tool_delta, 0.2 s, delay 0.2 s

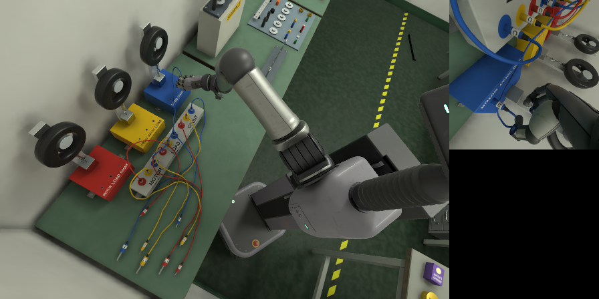R -48 764 609, -49 44 76, -84 1 -54, 13, tips 14 22 91, 14 58 92, 6 37 58, -9 34 52. Base. Camera 891, 16 92 36, 99 -17 0

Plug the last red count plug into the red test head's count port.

R473560422506517513499t500501500i500499500m500500504r500499504 B500500500
